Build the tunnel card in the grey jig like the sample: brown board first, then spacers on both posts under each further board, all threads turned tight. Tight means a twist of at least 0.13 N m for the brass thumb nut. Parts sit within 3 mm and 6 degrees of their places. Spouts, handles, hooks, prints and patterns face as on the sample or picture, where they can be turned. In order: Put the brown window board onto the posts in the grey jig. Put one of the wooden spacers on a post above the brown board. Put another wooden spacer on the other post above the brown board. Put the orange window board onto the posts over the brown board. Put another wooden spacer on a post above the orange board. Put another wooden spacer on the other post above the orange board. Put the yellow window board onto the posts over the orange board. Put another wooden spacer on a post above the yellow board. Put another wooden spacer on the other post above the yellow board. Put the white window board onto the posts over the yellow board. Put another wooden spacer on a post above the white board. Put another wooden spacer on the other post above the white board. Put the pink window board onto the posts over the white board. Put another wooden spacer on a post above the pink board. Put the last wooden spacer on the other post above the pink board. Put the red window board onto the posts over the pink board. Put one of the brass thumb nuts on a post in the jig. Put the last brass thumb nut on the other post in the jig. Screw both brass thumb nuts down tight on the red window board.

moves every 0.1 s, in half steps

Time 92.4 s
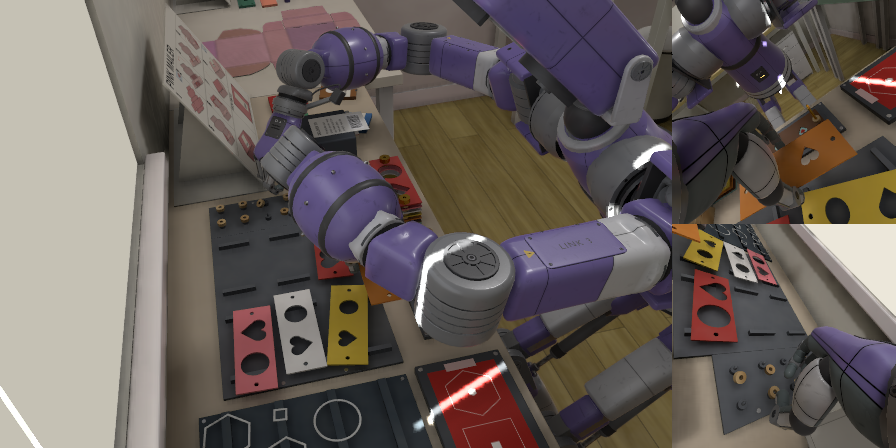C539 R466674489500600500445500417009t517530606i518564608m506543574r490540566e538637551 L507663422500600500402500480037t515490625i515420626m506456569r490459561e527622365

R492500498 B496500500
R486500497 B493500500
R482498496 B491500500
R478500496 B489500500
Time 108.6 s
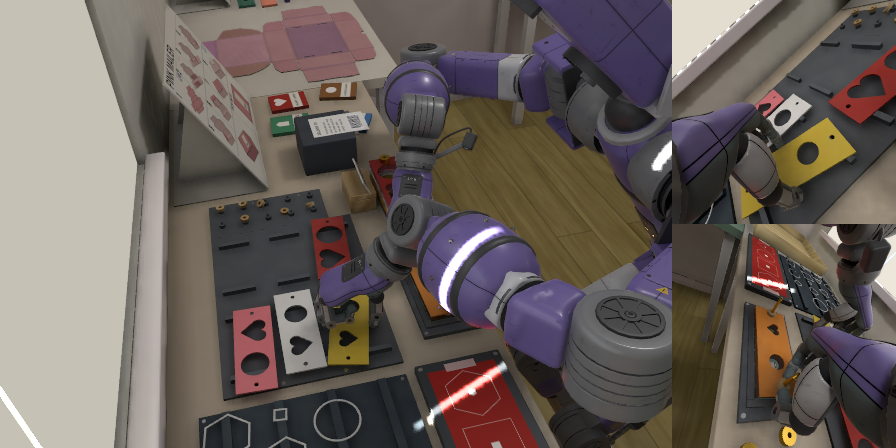C539 R524678443500600500471500404005t518532607i518560609m506544570r490541562e537643540 L495678406500600500600500496036t515489624i515418626m506456575r490460566e560621341

Rt501498500 Lt500498500i500503500m500500498r500500499
Rt500497501i499503500 Lm500500497r500500497
Rt500497500i499504500 Lt501497500m500500497
Rm500500502r500499502 Lt500496500i500503500m500500497r500500497
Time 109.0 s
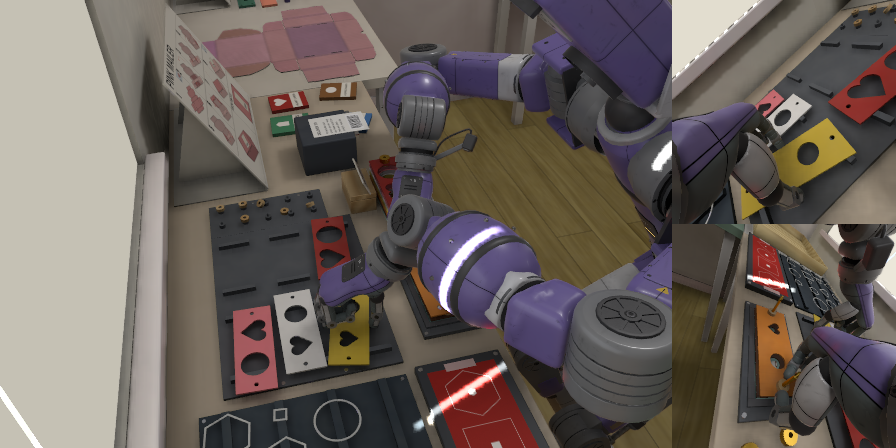C539 R524678443500600500471500404009t518529607i518563609m506544570r490541562e537643540 L495678406500600500600500496037t515489625i515418626m506456572r490460564e560621341

Rt500501499i500501499r500499503 Lr500499498
R496492501m500500503
R491484504500502500500 L500498500m500500499
R471482512500506500500r500500501 L500494500
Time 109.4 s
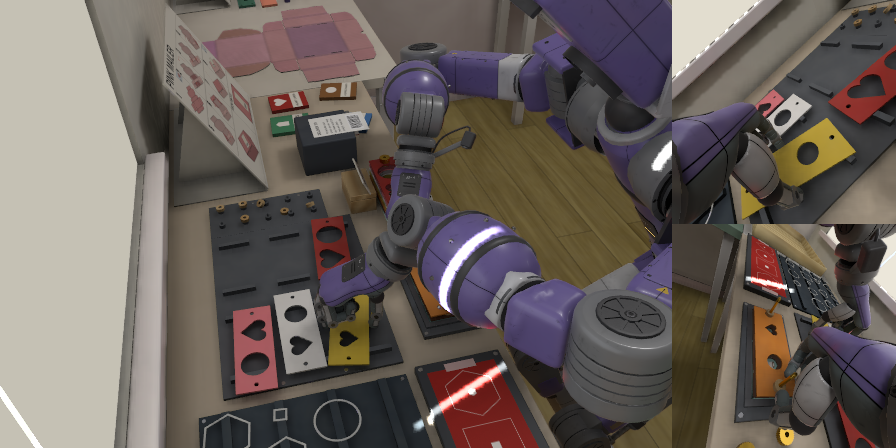C539 R523677443500600500471500404009t518530606i518565608m506543573r490540565e537642540 L495678406500600500600500496036t515489625i515418626m506456570r490459562e560621341

R449482520500512500500m500500501e506484511 L502488502
R424490531500520500500e508484512 L511474508500496500500
R404496540500524500500 L523458517500494500500
R393500543500526500500 L545448532500490500500e496462511
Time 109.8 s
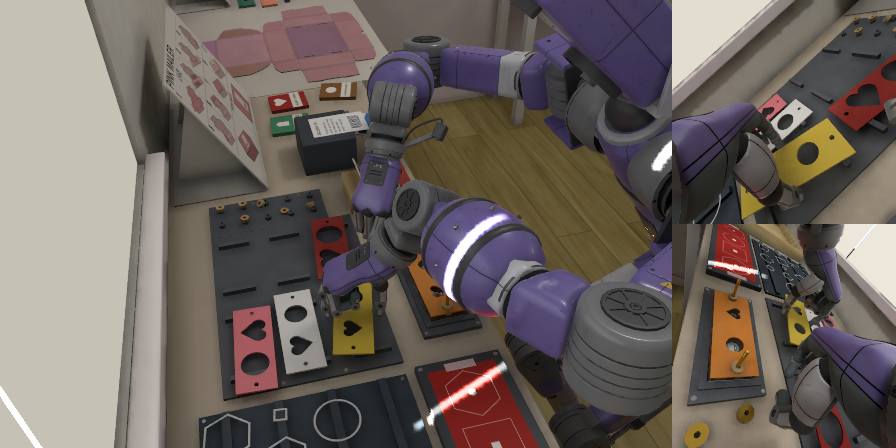C539 R508674450501600500458500409009t518530606i518565608m506543574r490540566e539640542 L498673408500600500600500498036t515489625i515418626m506456569r490459562e560618342

R387500544500528502500 L565444544500484500500e491454523
R391500543500528502500 L577460553500480500500e483460531
R391502545502528502500 L581476555500480500500e474468546
R386500546502528502500 L574488550498482498500e473476543
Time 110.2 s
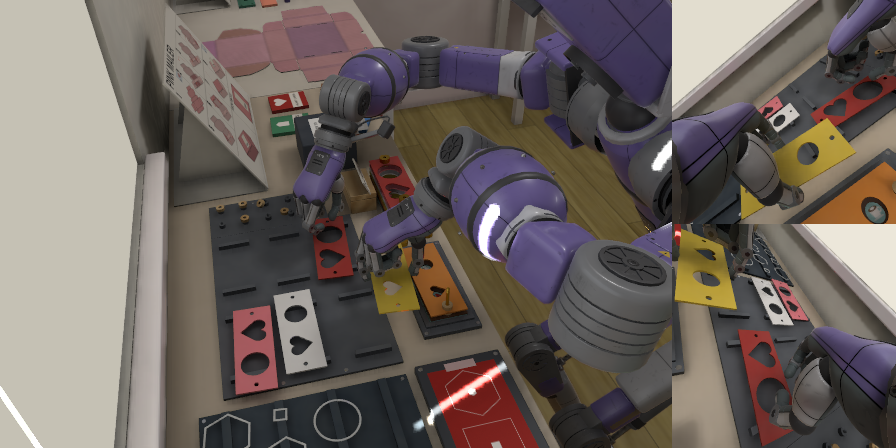C539 R483674460501600500440500420009t518530606i518565608m506543574r490540566e537639540 L514663419499600500599501512036t515489625i515418626m506456569r490459562e556610348

R387498544500528502500 L556496538498486498500e477478542
R392500541500528502500 L534500525500492498500
R392500541502528502500 L518500514500496498500
R405500538502524502500 L507502504
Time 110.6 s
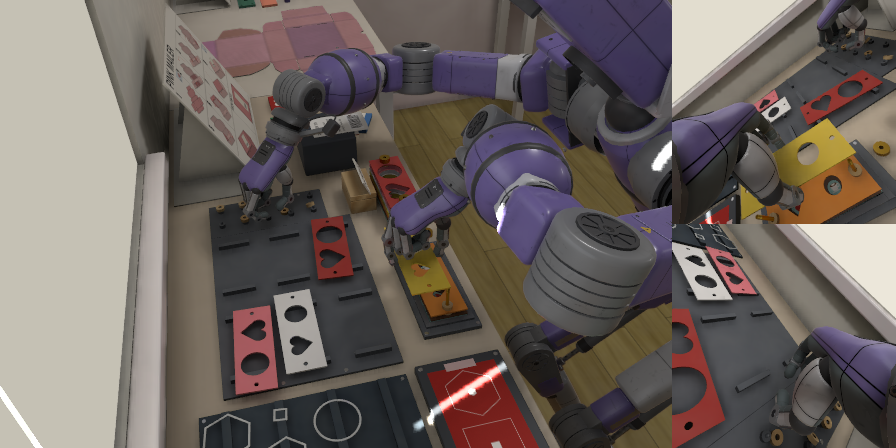C539 R459674469501600500425500434009t518530606i518565608m506543574r490540566e532639533 L522663425500600500598500520036t515489625i515418626m506456569r490459562e553607355

R425498529500518502500
R454498517500512502500
R476500507502506502500
R489500502
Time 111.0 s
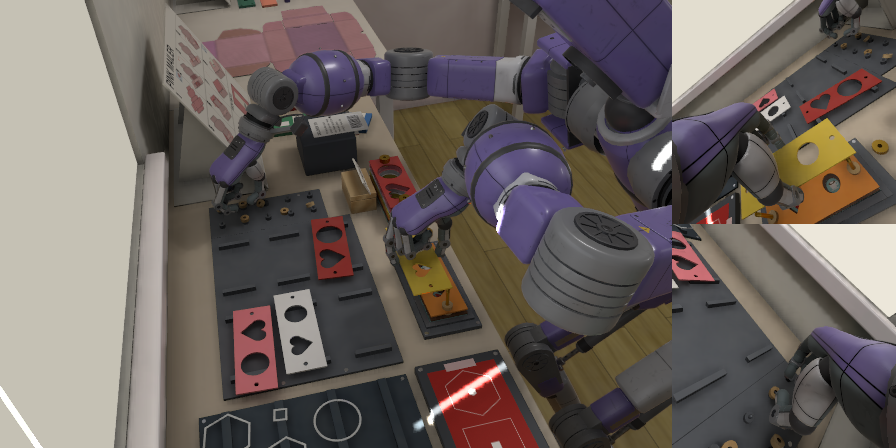C539 R448674474501600500419500442009t518530606i518565608m506543574r490540566e528639527 L522663425500600500598500520036t515489625i515418626m506456569r490459562e553607355

hold
hold
hold
R500504500 L504500501
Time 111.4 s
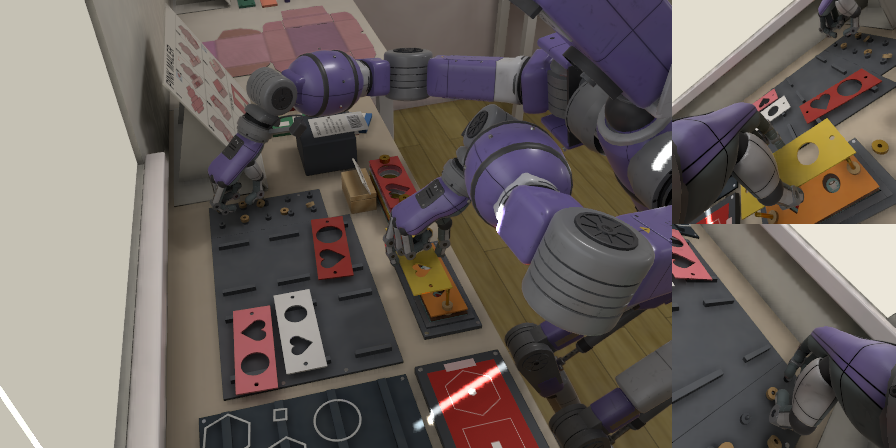C539 R447674474500600500419500442009t518530606i518565608m506543574r490540566e528639527 L522663425500600500598500519036t515489625i515418626m506456569r490459562e553607355

R500508500 L510500502
R502516500 L517498506502498502500
R502524500 L525498507
R500530500 L525500505
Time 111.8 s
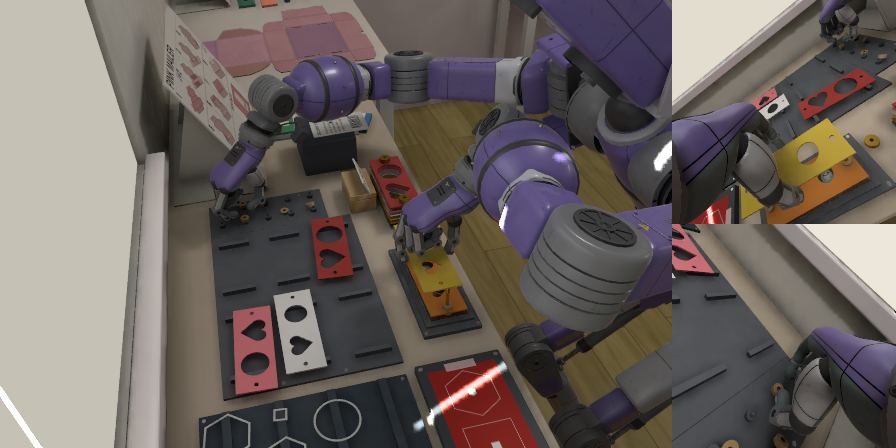C539 R447678474500600500419500442009t518530606i518565608m506543574r490540566e529640528 L527663426499600500598501520036t515489625i515418626m506456569r490459562e553606355

R500526500 L520502504
R500520500 L510506502
R500510500t499502500i500497500e502496502 L504510501
R500504500t500504500i501495500 L502514500
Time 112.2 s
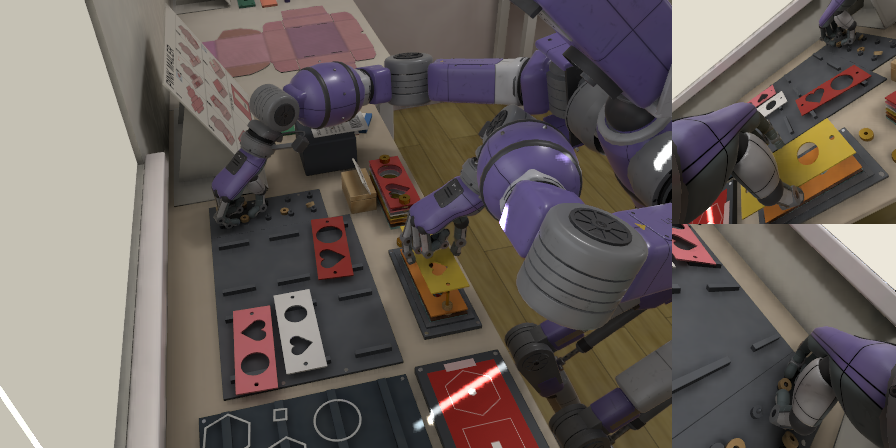C539 R447682474500600500419500442008t518530606i518564608m506543574r490540566e529642528 L529664426499600500598501520036t515489625i515418626m506456569r490459562e552607356

R500502500t500504500 L500514500
Rt500503500i500495500 L500510500
Rt500498500i500499500 L500506500
Rt500499499i500499499m500500498r500500498 L500504500
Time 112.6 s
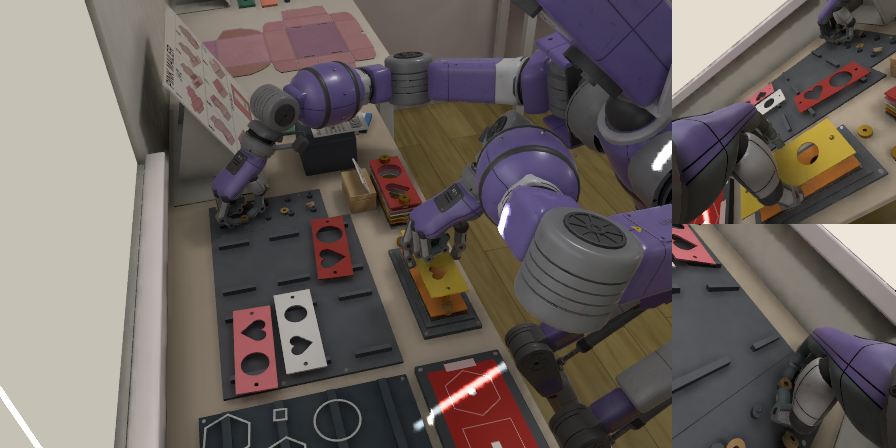C539 R447682474500600500419500442004t517533607i518560608m506543574r490540566e529641528 L529666426499600501598501520036t515489625i515418626m506456569r490459562e551608356

Rt500501499i500498499m500500497r500500497
Rm500500497
Rm500500497r500501498
Rt500502499
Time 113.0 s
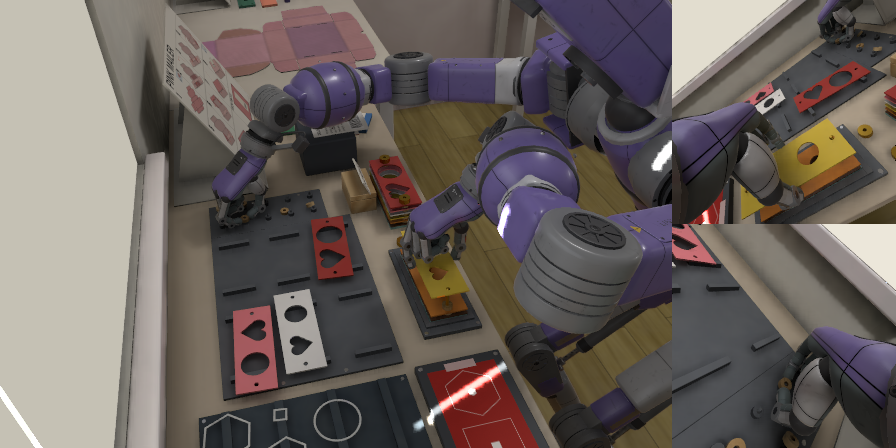C539 R447682474500600500419500442004t517533606i518559608m506543570r490541563e529641528 L529667426499600500598501520036t515489625i515418626m506456569r490459562e551608356

R500494500r500500499 L500504500
R500486500r500500499 L500512498
R500468498 L500524498
R505450495500498500500 L498530500t500497500
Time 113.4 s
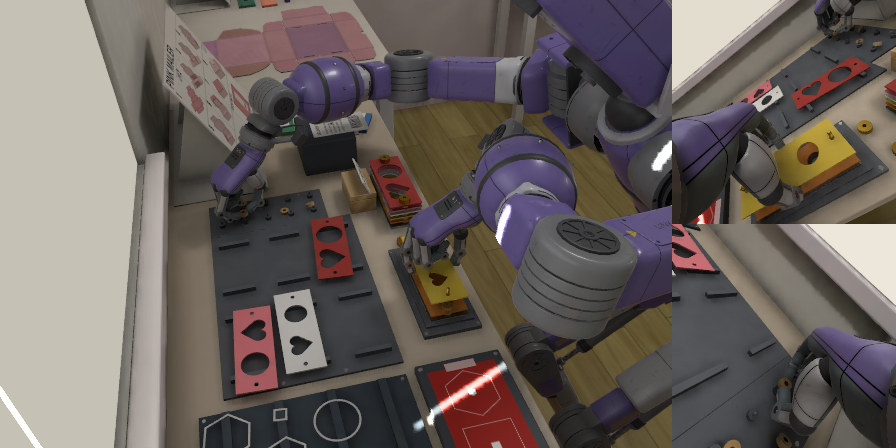C539 R447677474500600500419500442003t517533606i518560608m506543569r490541562e529640528 L529670426499600500598500520036t515489625i515418626m506456569r490459562e551610356

R522442482500490500500 L500528500t500499500i500501500
R539444469500482500500 L500520500t500501500i500499500e497506505
R561460453500474500500 L500510500t500502500i500498500
R578480438500466498500 Lt500502500i500498500
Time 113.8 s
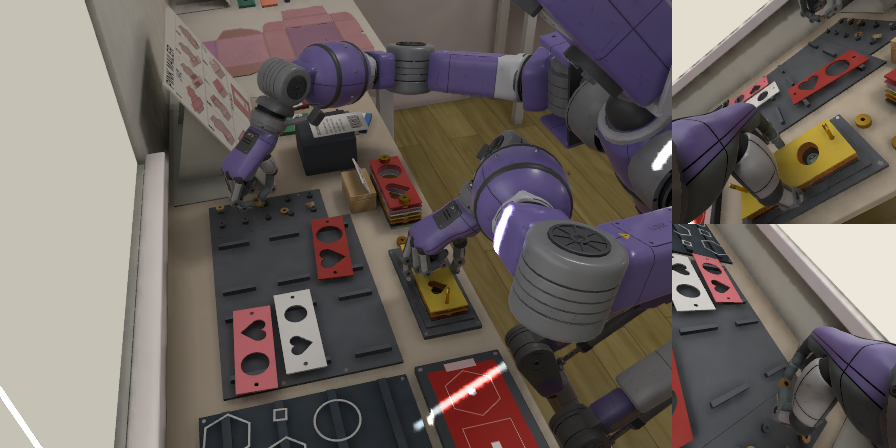C539 R458667465499600500429500429003t517533606i518560608m506543569r490541562e529636529 L529674426499600500598501520038t515490625i515417626m506456569r490459562e550612357

R588492430500460498500 L500496500t500503500i500497500
R590498431500458500500e503506505 L501486496t500504500i500495500m500500502r500501502
R593500427498458498500e498502498 L499470484500508500500m500500503r500501503
R590500429498460498500 L499454467500518500500m500500504r500501503
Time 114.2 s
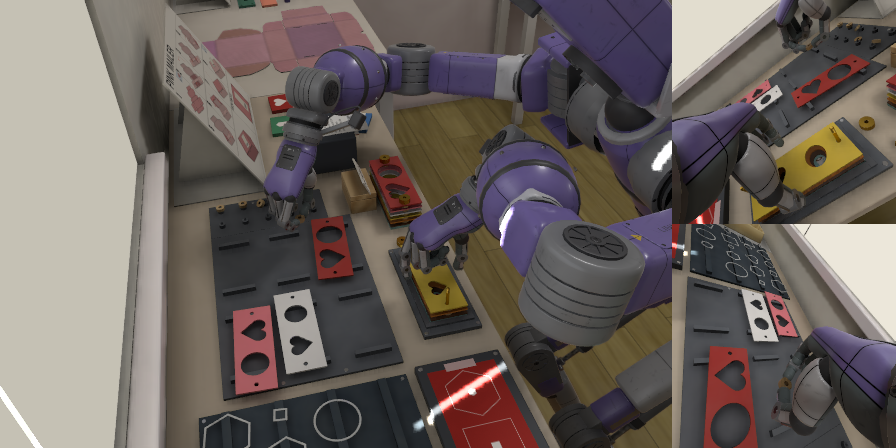C539 R478666450500600500454500411003t517533606i518560608m506543569r490541562e530637530 L528669424499600500599500516044t515494625i515412626m506456572r490460564e552610354

R593500425500458498500 L500446439500532500500r500500502
R593502427500458500500 L499446416500544500500m500500502
R595500424498458500500 L499456398500554498500r500500501
R591500427498458498500e481502461 L497474393500560498500e645538399
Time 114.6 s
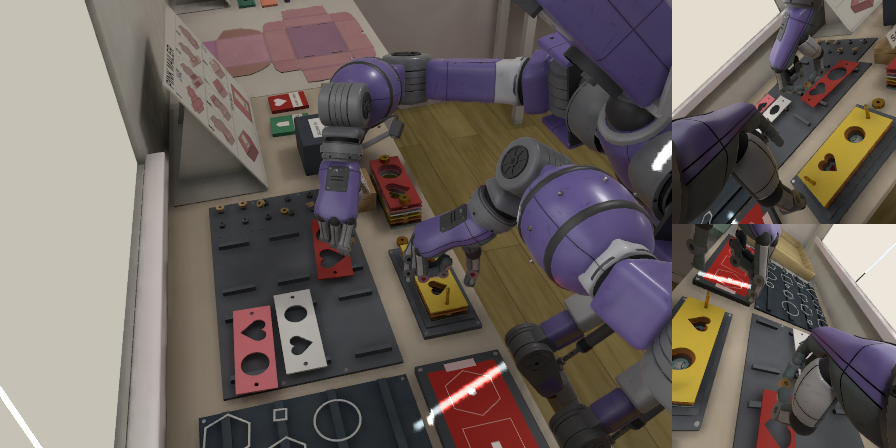C539 R498667434499600500484500401003t517533606i518560608m506543569r490541562e527639525 L528659405501600501598499482045t515494625i515412626m506456574r490460566e574612331

R593500427500458498500 L497488387500562500500
R593500427500458498500t501500500i500497498 L497496385498562502500
R590500429500460498500 L498500389498560502500
R587500432500460500500 L497500393498558502500
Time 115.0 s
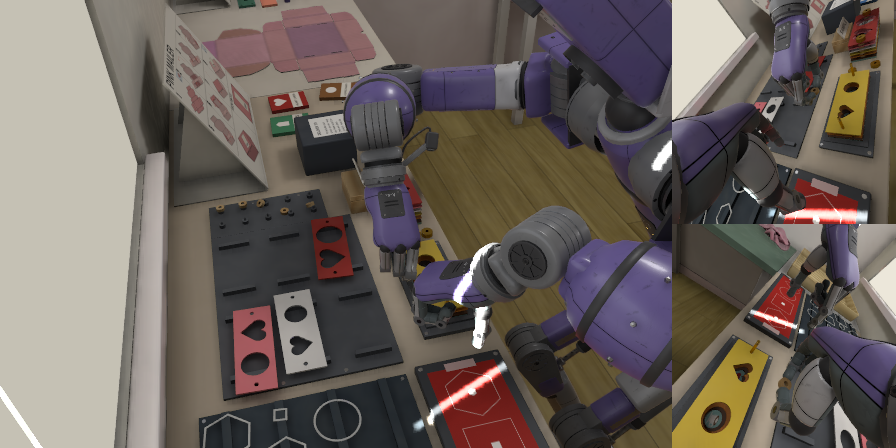C539 R516667420500600500512500401003t518533606i518559607m506543569r490541562e522640513 L528658384500600500583500445045t515494625i515412626m506456574r490460566e601621319

R575500442500466500500 L498500410500550502500
R561500453498474500500 L500500431500540500500
R536500473498484498500 L500500459498524500500
R517500487500492498500 L500500482498512500500
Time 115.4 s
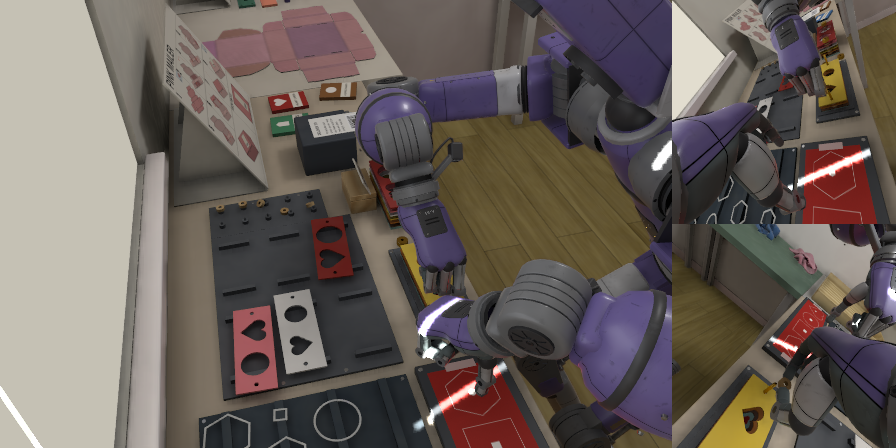C539 R530667409500600500532500405004t518533606i518559607m506543569r490541562e520641502 L528658368500600501563501422045t515494625i515412626m506456574r490460566e606624318

R505500495 L499500494
hold
hold
hold
R502502502
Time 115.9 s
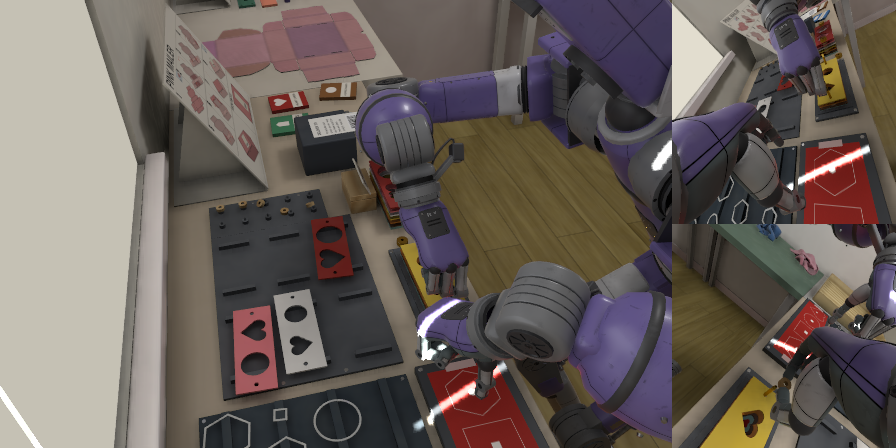C539 R530667409500600500533500405004t518533606i518559607m506543569r490541562e520641501 L528658368500600500562500422045t515494625i515412626m506456574r490460566e606624318

R505504503
R505508503
R504514503e500500508
R502518502t499501500
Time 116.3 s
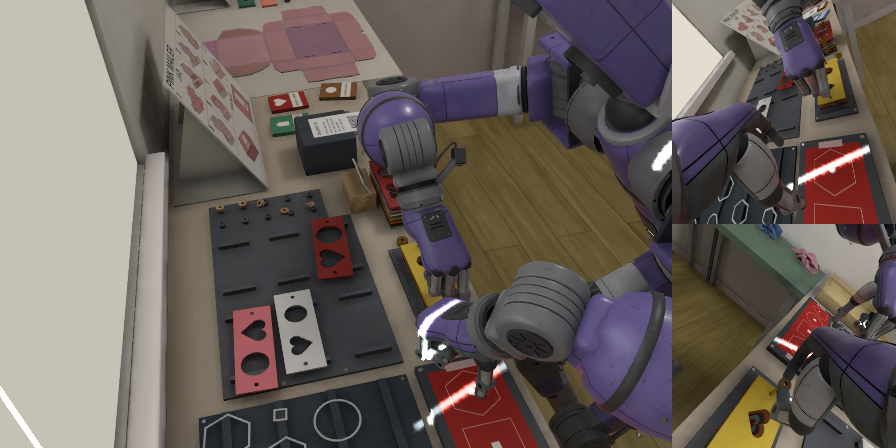C539 R531669410500600500533500405004t518533606i518559607m506543569r490541562e520641502 L528658368500600500562500422045t515494625i515412626m506456574r490460566e606625318

R500518500
R500526500
R500532500i500499500
R500526500t500500499
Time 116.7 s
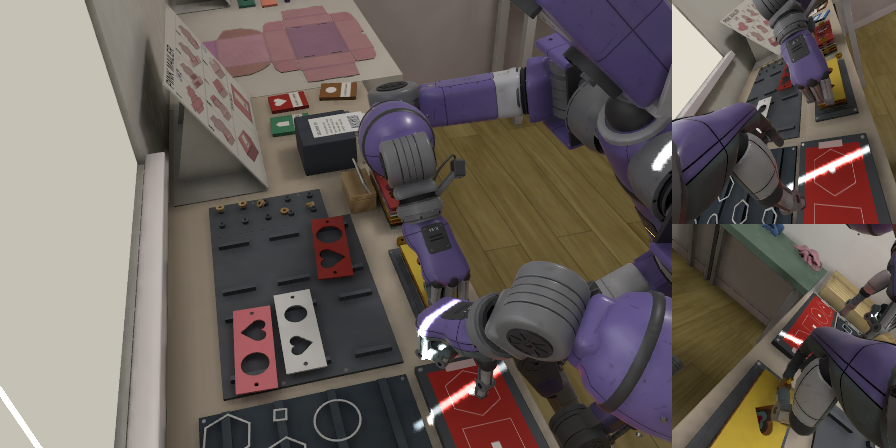C539 R531675410500600500533500405004t517533607i518559608m506543569r490541562e520644503 L528658368500600500562500422045t515494625i515412626m506456574r490460566e606625318

R500516500t500499500i500501500
R500502500
R500488502t501498500i500502499
R495468505t501497500i500502499
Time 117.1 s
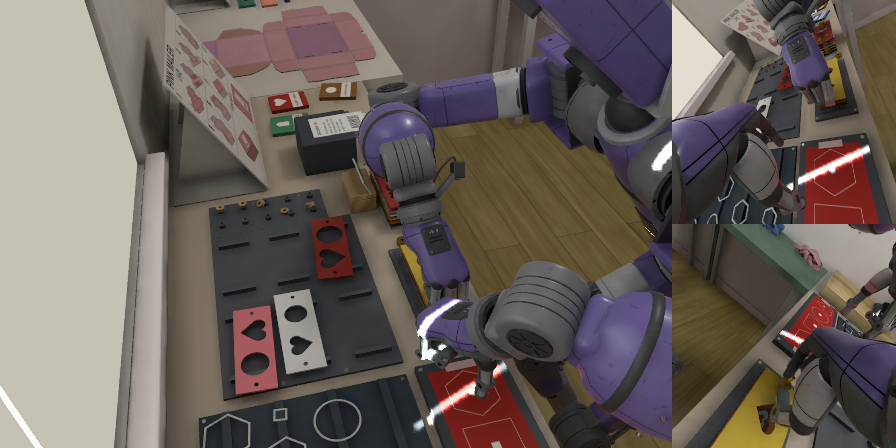C539 R531674410500600500533500406006t518531606i518561607m506543569r490541562e521645503 L528658368500600500562500422045t515494625i515412626m506456574r490460566e606625318

R487452512500504500500t500498500
R472448529502512500500i500501500
R455454548502520500500
R437470569502526500500i500499500
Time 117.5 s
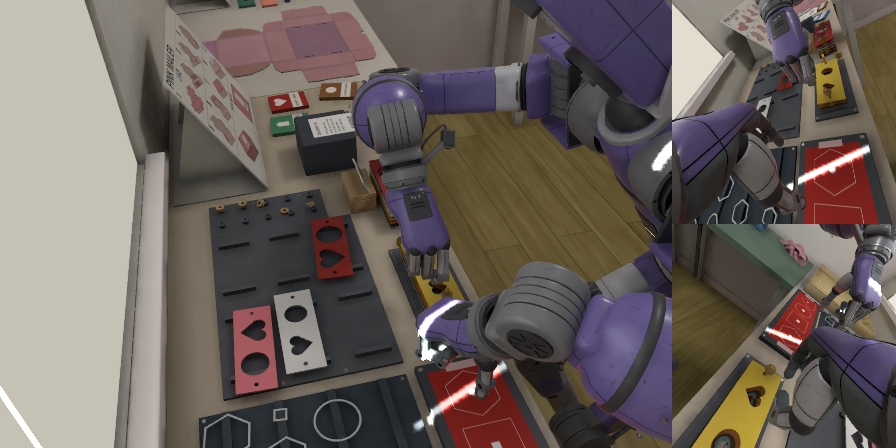C539 R525664416500600501524501403009t518529606i518563607m506543569r490541562e521639508 L528658367500600500562500422045t515494625i515412626m506456574r490460566e606625318

R427488579504530501500i499500500m500500502r500499502e520484570
R420496584506534501500m500500503r500499503e524484570
R419498586506534501500r500499503e527490567
R419500587504534501500t500501500m500500502r500500502e528494561
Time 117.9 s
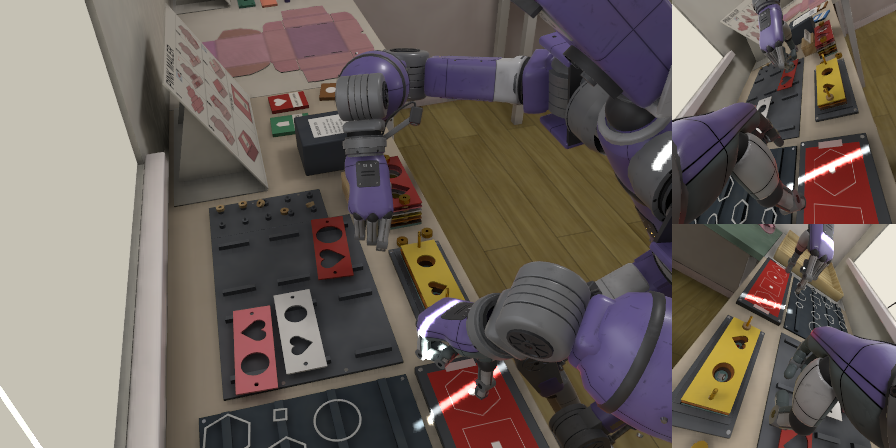C539 R508663434500600504500504400009t518529606i518563607m506543572r490540564e526637523 L528658368500600500562500422045t515494625i515412626m506456574r490460566e606624318

R419500586504534501500m500500502r500500502e526496550 L500500500
R420500582506534499500e523492539
R420502584506534499500i500500501
R422506584504534499500
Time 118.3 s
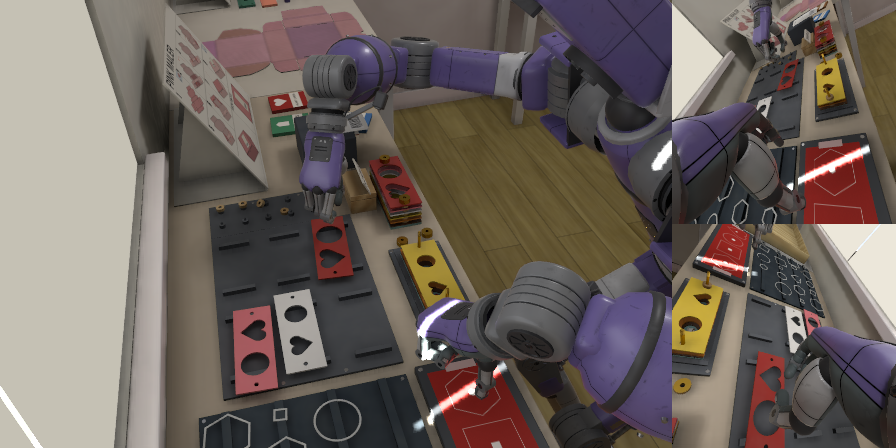C539 R488663455503600507471508405008t518530607i518564608m506543574r490540566e531635532 L528658368500600500562500422045t515494625i515412626m506456574r490460566e606624318

R419512586504534499500
R420526584504534499500
R424540580504534499500
R435546568504528501500
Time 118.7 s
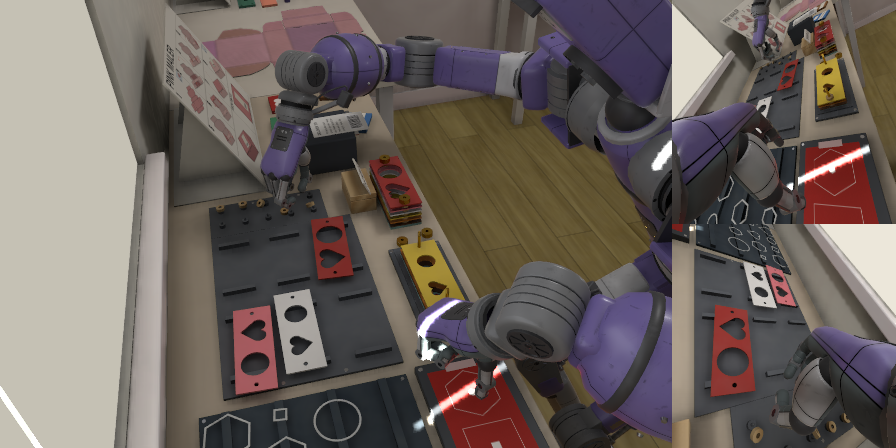C539 R472670474507599509448511415008t518530606i518564608m506543574r490540566e534637536 L528658368500600500562500422045t515494625i515412626m506456574r490460566e606624318

R448544555504522501500e503504505
R469530532502514500500
R485514515
R495506505502502500500
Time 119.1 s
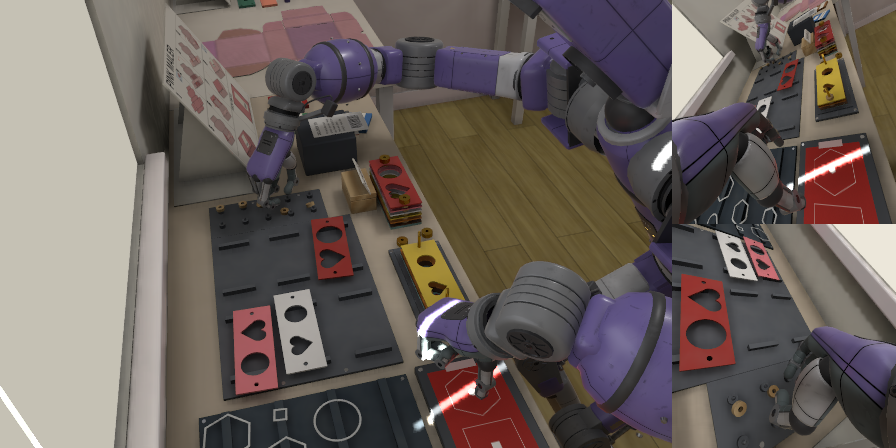C539 R466675480507599509441512420008t518530606i518564608m506543574r490540566e534638537 L528658368500600500562500422045t515494625i515412626m506456574r490460566e606625318

hold
hold
hold
R500504500
R500508500
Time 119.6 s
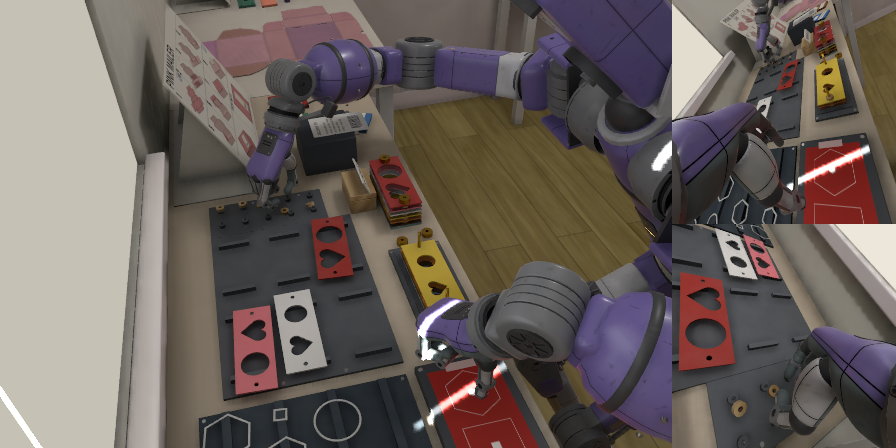C539 R465675480507599510441512420008t518530606i518564608m506543574r490540566e534638537 L528658368500600500562500422045t515494625i515412626m506456574r490460566e606625318

R500516500
R500524500
R500528500
R500528500
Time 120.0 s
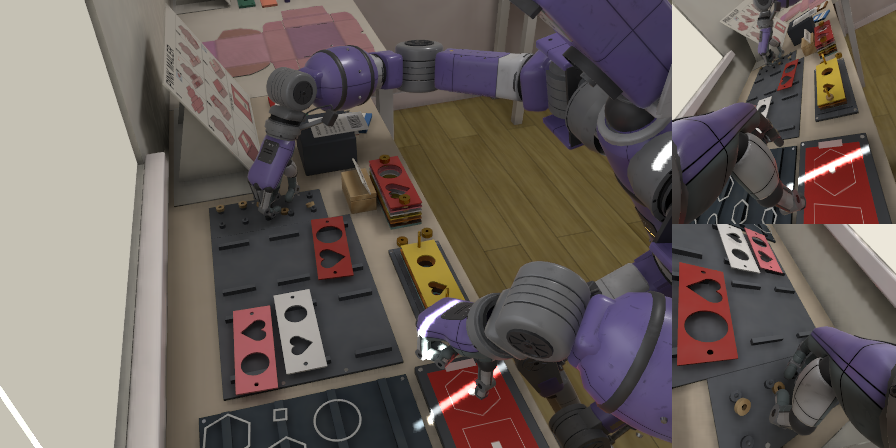C539 R465679480508599510441512420008t518530606i518564608m506543574r490540566e535640537 L528658368500600500562500422045t515494625i515412626m506456574r490460566e606625318

R500520500
R500510500t500503500i501497500
R500504500t500505500i501495500
R500506500i501495500
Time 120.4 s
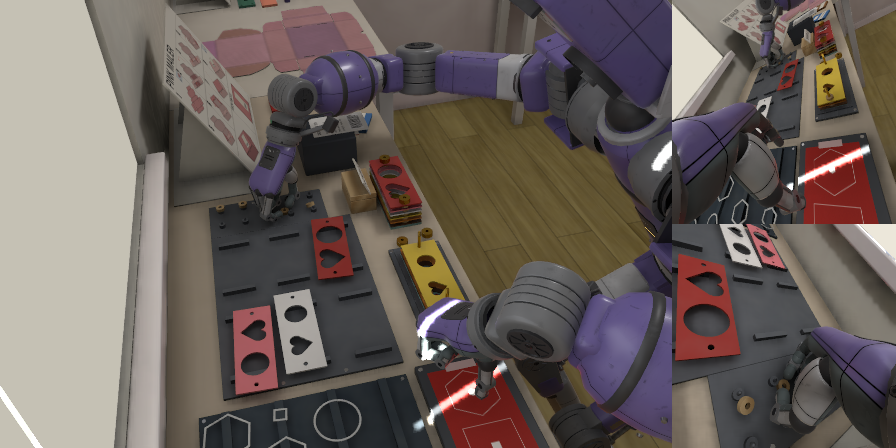C539 R465683480507599510441512420004t518533607i519561608m506543574r490540566e535641537 L528658368500600500562500422045t515494625i515412626m506456574r490460566e606625318

R500506500500500500500i500495500
Rt500500499i500498499r500500499
Rm500500498r500500498
Rm500500497r500500497
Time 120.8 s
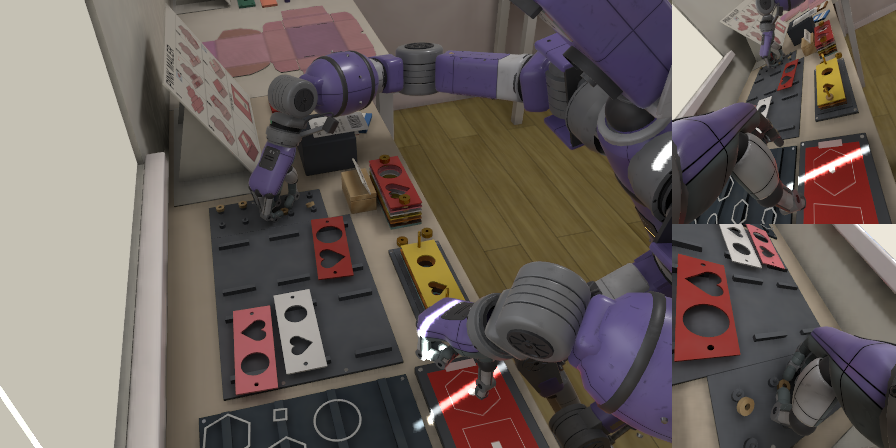C539 R465683480507599509441512420004t518533606i518559608m506543573r490540565e535641537 L528658368500600500562500422045t515494625i515412626m506456574r490460566e606625318

hold
hold
Rm500500498r500501498 L493500505500498500500i500499500
R500502502 L483500511500492500500t501497500i501502500m500500499r500500499e490492500
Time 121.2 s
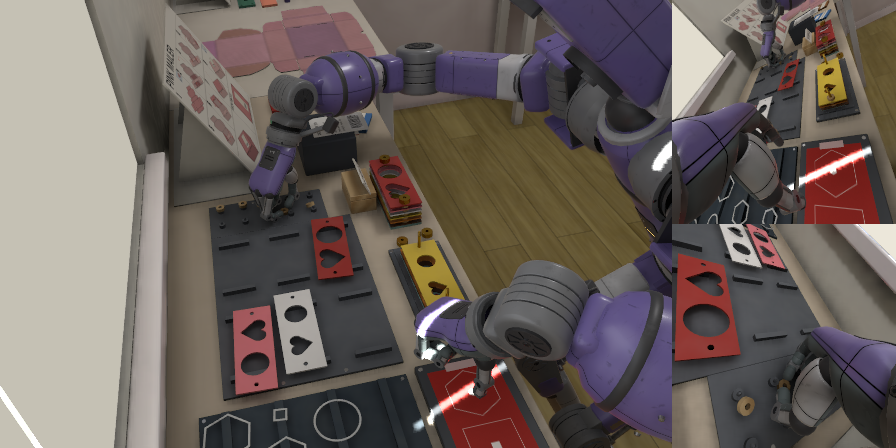C539 R465683480507599509441512420004t518533606i518560607m507543570r490541562e535641537 L527658368500600500563500423045t515494625i515411626m506456574r490460566e606625318

R500496502 L462500527500478500500t500499500i500500499m500500501r500500501e468486506
R502488500 L438500544500462500500t500499500i500501500m499500500r499500500e445482511
R505470497t500502499i500498499 L419502559500450500500t500497500i500503500m500500498r500500498e422476523
R509452494500498500500 L404500568500442502500t500499500m500500499r500500499e403468535
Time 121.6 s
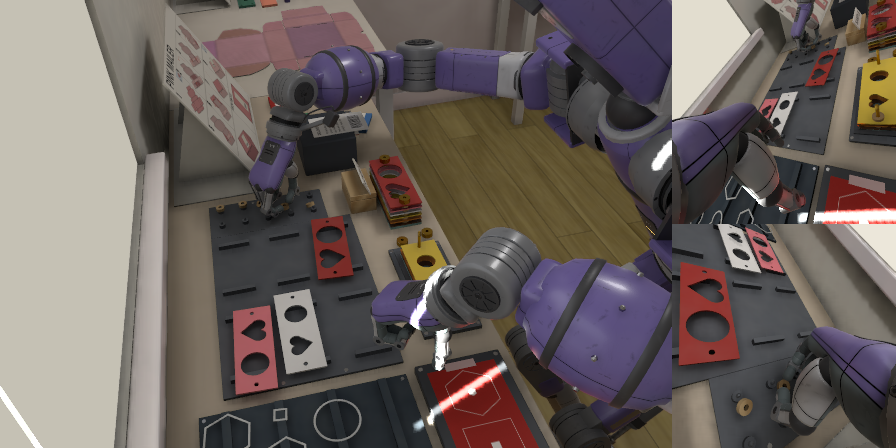C539 R466680480507599510441512420004t518533606i518559608m507543569r490541561e535639537 L515658376501600500581499441042t515492625i515413626m506456574r490460565e594621320

R526438481500494500500 L397502575500438502500t500498500i500504500m501500499r500500499
R547436469500492500500 L395508576500436502500t500502500i500499500m500500502r500500502
R570450455500488500500 L395524574500436502500
R587470446500484500500 L400540571500438502500m500500501r500500501
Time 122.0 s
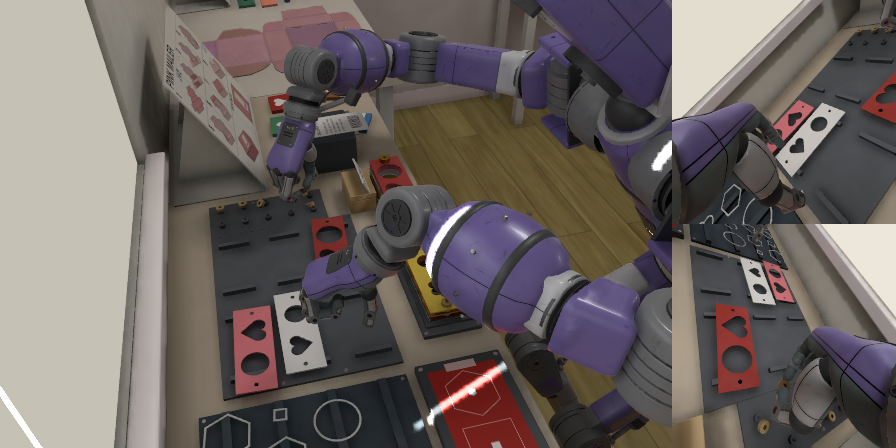C539 R478667472506599510447512416003t518533606i518560608m507543569r490541561e536636539 L490662395501600500599499489042t515493625i515414626m506456574r490460566e569615334

R596486440500484498500e510494512 L413550564500446502500i500499500e404500591
R601496437498482498500e505494507 L428550553500456502500
R599500437498482498500 L455536532500472502500
R601502435500482498500 L476522516500484502500
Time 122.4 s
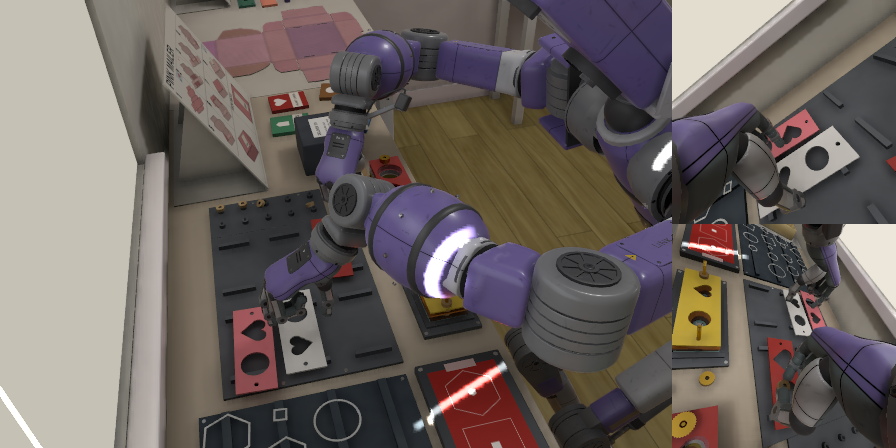C539 R497665460505599511457512410003t518533606i518560608m507543569r490541561e536635540 L477670404501600500599499516043t515493625i515414626m506456574r490460566e552616351

R599500437500484500500 L491508504
R594500440498484498500
R582500447498486498500
R566500458498488498500 L500500500
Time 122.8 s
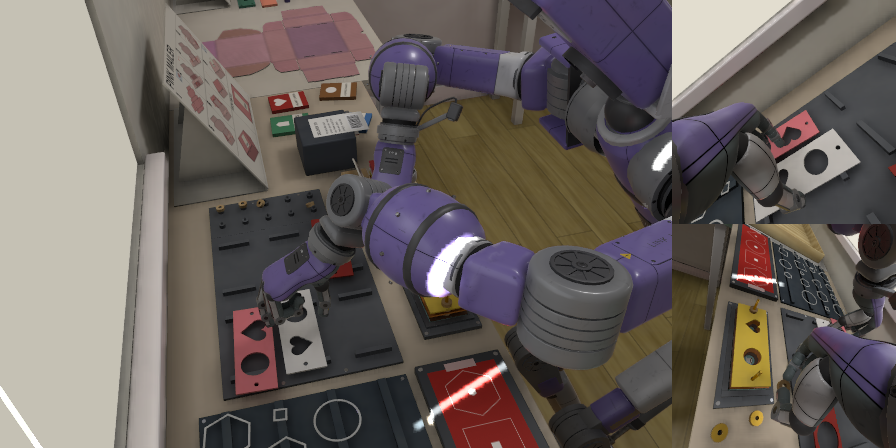C539 R519665446503599512469512406003t518533606i518560608m507543569r490541561e533635535 L476671405500600500598500519043t515493625i515414626m506456574r490460566e551617353

R540500474500492500500
R519500486500496500500
R507500495
hold
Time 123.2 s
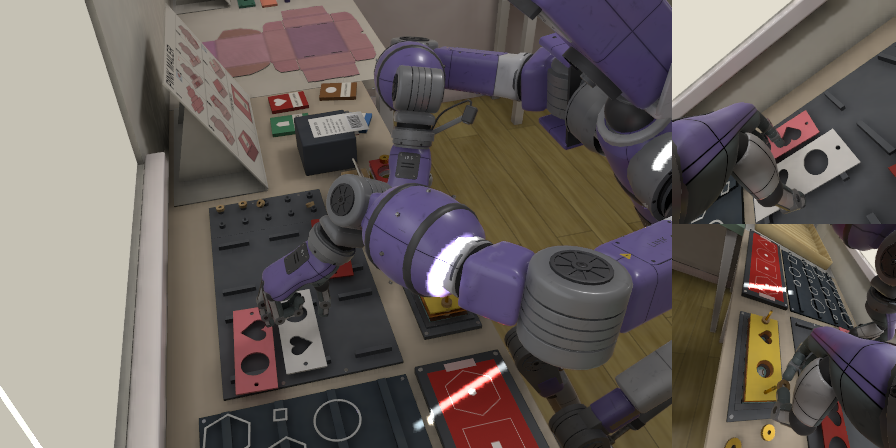C539 R523665443503599512471512405003t518533606i518560608m507543569r490541561e531635532 L476671405500600500598500519043t515493625i515414626m506456574r490460566e551617353

hold
hold
R502502500
R504502499
R504506499
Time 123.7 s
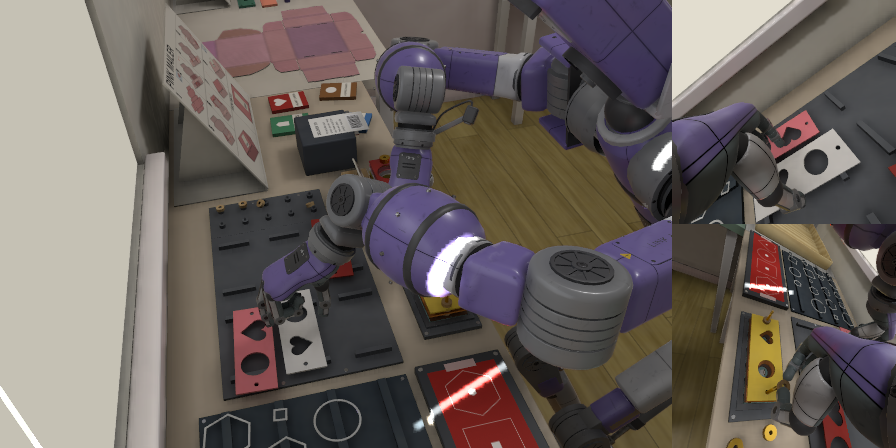C539 R524666443503599512471512405003t518533606i518560608m507543569r490541561e531635532 L476671405500600500598500519043t515493625i515414626m506456574r490460566e551617353

R504510499
R502512498
R500514500e504500503
R500518500
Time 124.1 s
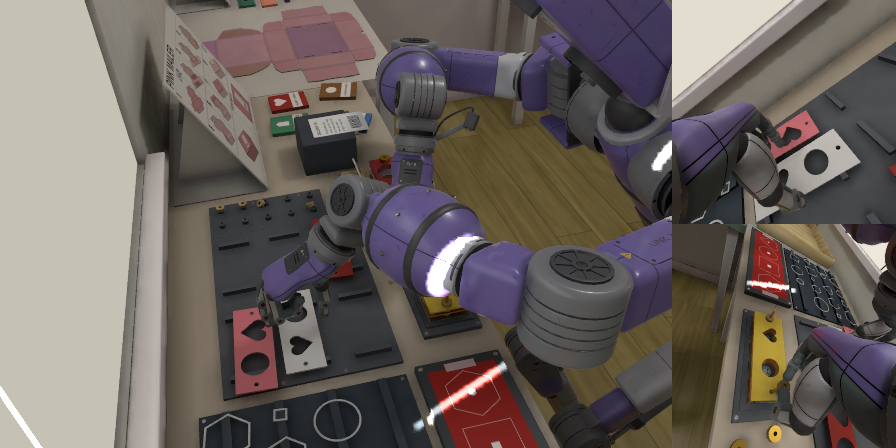C539 R524669443503599512471512405003t518533606i518559608m507543569r490541561e531636533 L476671405500600500598500519043t515493625i515414626m506456574r490460566e551617353

R500522500t499501500
R500528500t500501500i500499500
R500530500t500499500i500501500
R500522500i500502500
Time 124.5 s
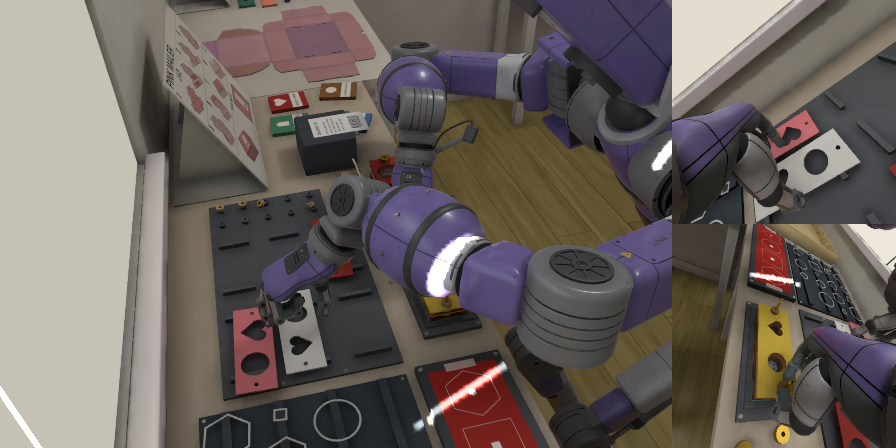C539 R524675443503599512472512405004t517532606i518560608m507543569r490541561e532639533 L476671405500600500598500519043t515493625i515414626m506456574r490460566e551617353

R500512500t500497500i499503500
R500506500t500497500i499504500m500500502r500500501 L505498505500500498500
Rm500500503r500499503 L514498513499500496500
Ri500502500m500500504r500499503 L525498528500500492500
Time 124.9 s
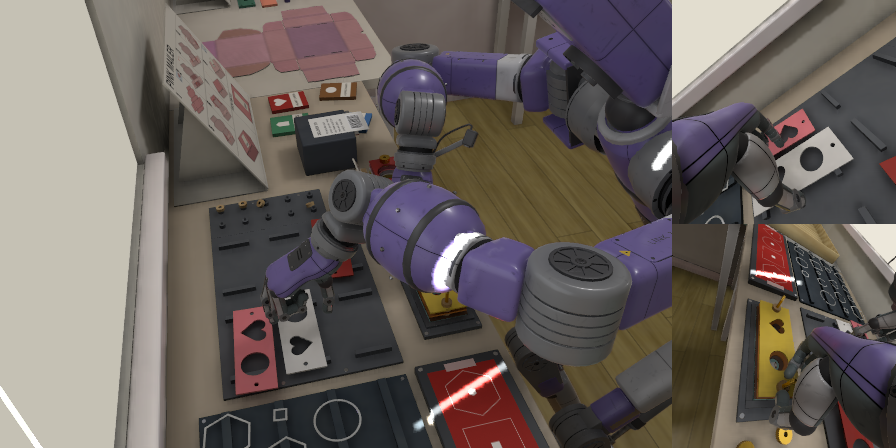C539 R524676443503599512472512405009t517529606i518564608m507543572r490540563e532640534 L478671407502600500598498519043t515493625i515414626m506456574r490460566e551616353

Rr500500503 L535498538502500488500
Rr500500502 L535506538502500488500
L528516530502500490500
L515522517
